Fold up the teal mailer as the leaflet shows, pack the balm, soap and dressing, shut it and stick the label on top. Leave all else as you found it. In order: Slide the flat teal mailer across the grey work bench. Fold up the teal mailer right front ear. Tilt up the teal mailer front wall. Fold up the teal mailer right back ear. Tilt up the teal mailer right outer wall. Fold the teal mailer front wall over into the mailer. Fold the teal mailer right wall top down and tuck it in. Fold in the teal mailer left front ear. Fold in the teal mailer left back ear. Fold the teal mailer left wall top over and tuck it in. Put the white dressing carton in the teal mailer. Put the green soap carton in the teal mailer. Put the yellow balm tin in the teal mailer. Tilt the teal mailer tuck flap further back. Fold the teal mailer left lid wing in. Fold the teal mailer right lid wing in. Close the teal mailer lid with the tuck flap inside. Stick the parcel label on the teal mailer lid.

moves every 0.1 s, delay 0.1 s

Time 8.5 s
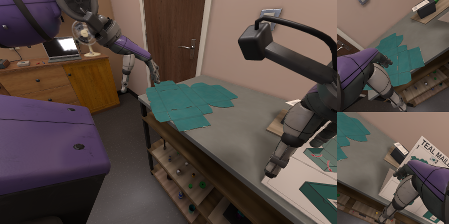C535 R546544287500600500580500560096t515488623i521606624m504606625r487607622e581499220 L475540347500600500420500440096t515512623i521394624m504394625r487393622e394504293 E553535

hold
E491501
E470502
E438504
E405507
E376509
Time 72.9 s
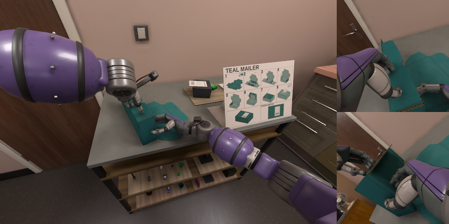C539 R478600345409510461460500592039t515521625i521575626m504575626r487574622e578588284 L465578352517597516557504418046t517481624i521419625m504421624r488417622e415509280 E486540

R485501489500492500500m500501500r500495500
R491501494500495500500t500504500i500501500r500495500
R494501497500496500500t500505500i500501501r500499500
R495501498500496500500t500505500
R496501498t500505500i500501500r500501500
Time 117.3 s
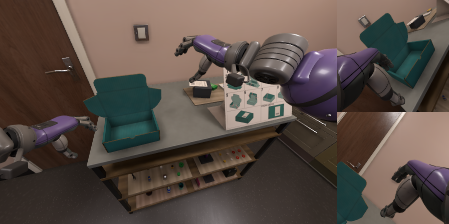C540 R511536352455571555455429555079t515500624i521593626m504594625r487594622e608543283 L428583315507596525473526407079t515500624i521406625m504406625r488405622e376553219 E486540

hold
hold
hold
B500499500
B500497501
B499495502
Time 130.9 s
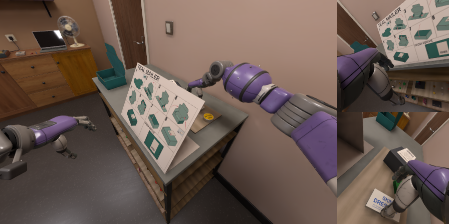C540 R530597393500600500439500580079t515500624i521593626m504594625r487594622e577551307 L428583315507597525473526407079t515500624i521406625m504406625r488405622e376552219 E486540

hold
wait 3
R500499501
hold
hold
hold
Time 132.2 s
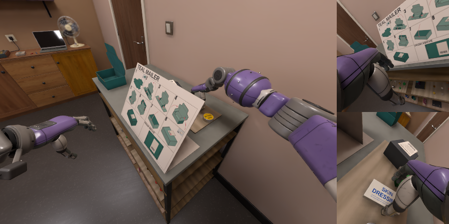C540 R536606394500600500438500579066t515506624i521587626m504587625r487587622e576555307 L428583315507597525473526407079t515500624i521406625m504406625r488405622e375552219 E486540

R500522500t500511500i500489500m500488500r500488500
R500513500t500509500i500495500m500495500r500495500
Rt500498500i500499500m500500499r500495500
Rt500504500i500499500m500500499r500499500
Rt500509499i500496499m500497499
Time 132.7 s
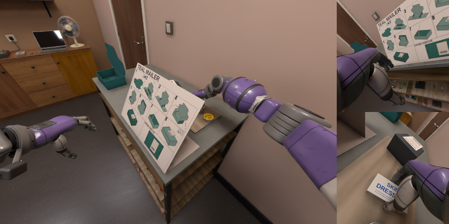C540 R536612394500600500438500579053t515511625i521580626m504580625r487578622e574558307 L428583315507597525473526407079t515500624i521406625m504406625r488405622e376552219 E486540

R500501500t501514499i500493499m500496500r500499500
R500501500
Rt501514498i500492499m500495499
Rm500495499r500498499
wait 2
R500486500
R500471500
R500459500e509481502
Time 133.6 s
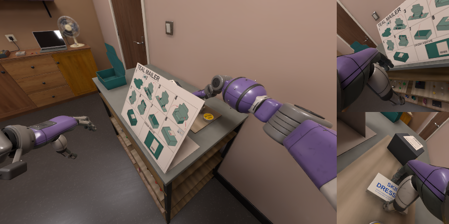C540 R536608394500600500438500579050t516514624i521578625m504578625r487578621e576555307 L428583315507597525473526407079t515500624i521406625m504406625r488405622e376552219 E486540

R499456498e510479501
R497452495501501501500
R495454490502501502500
R493454483504502503500
R490456476505502503500
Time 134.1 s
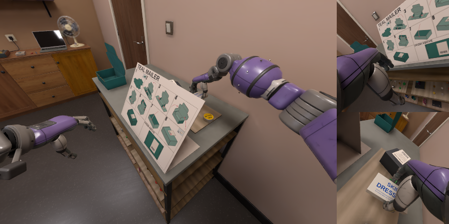C540 R534584391498600503439497579050t516514624i521578625m504578625r487578621e584546305 L428583315507597525473526407079t515500624i521406625m504406625r488405622e376552219 E486540

R487459472506503504500
R484461469506503505500t499513498
R483463467506503505500e521488486
R483462466507503505500e518488487
R484462466507503505500
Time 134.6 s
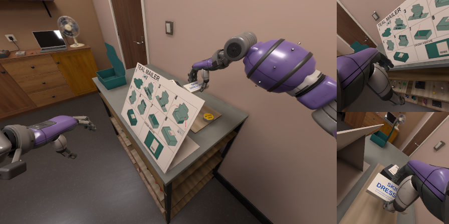C540 R526563376491598515445483582050t515513624i521578625m504578625r487578621e595541297 L428583315507597525473526407079t515500624i521406625m504406625r488405622e376552219 E486540

R484464467506503505500
R484464467506503505500
R484464468507503505500
R485464468507503505500
R487469472505503504500
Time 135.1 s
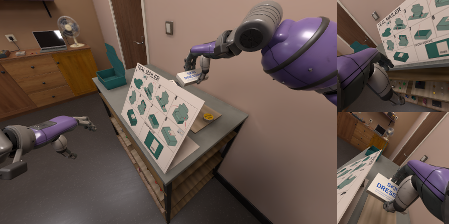C540 R518544359484594529452467581050t515513624i521578625m504578625r487578621e599537295 L428583315507597525473526407079t515500624i521406625m504406625r488405622e376552219 E486540

R492481483503501502500
R496493495501500501500
hold
hold
hold
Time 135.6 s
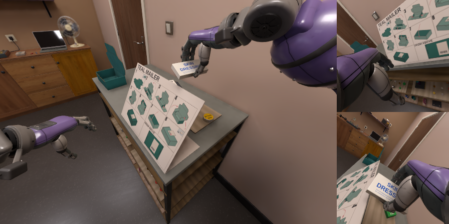C540 R515537353482593533455462581050t515513624i521578625m504578625r487578621e598536295 L428583315507597525473526407079t515500624i521406625m504406625r488405622e376552219 E486540

hold
R500501500
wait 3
B500501499
B499504497
B499508495
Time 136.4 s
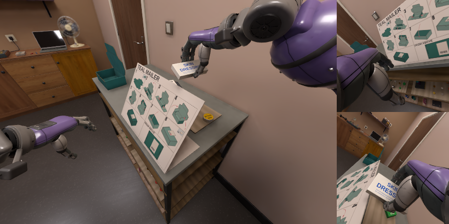C540 R515537353482593533455462581050t515513624i521578625m504578625r487578621e598536295 L428583315507597525473526407079t515500624i521406625m504406625r488405622e375552219 E486540

B498513492
B497517489
R499500499 B497521486
B497525484
B496528482
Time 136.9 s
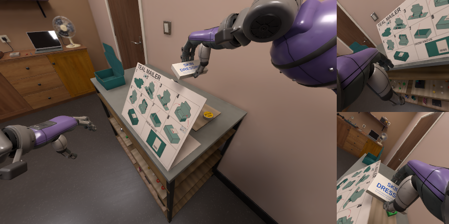C540 R515537353481593533455462581050t515513624i521578625m504578625r487578621e598536295 L428583315507597525473526407079t515500624i521406625m504406625r488405622e375552219 E486540

B496531480
B495533478
B495535477
B495537476
B495538475
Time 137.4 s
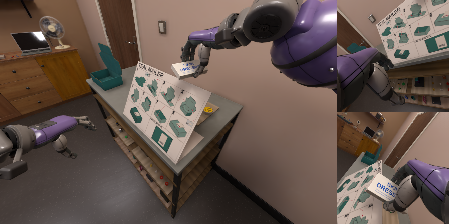C540 R515537353481593533455462581050t515513624i521578625m504578625r487578621e597536294 L428583315507597525473526407079t515500624i521406625m504406625r488405622e374552219 E486540

B495539474
B495539475
B495539475
B495538475
B495536476
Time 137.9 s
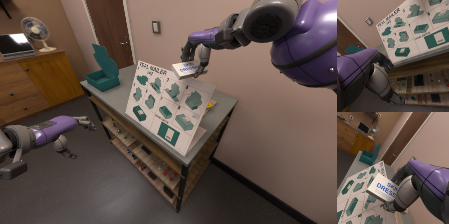C540 R515537353482593533455462581050t515513624i521578625m504578625r487578621e597536294 L428583315507597525473526407079t515500624i521406625m504406625r488405622e374552219 E486540

B495534478
B496531480
B496529481
B496526483
B497522485
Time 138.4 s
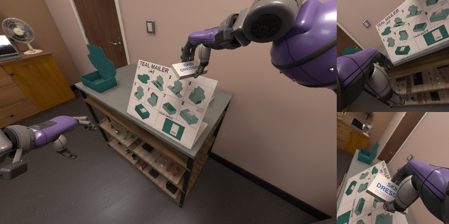C540 R515537353482593533455462581050t515513624i521578625m504578625r487578621e598536294 L428583315507597525473526407079t515500624i521406625m504406625r488405622e375552219 E486540

B498518488
B498514491
B498510494
B499506496
hold
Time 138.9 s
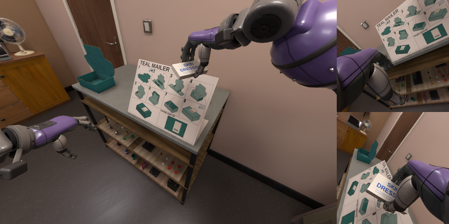C540 R515537353482593533455462581050t515513624i521578625m504578625r487578621e599536295 L428583315507597525473526407079t515500624i521406625m504406625r488405622e376552219 E486540

Rt501513499m501494499r501499500 B502502500
B505505499
B507508499
B509511498
B512513498
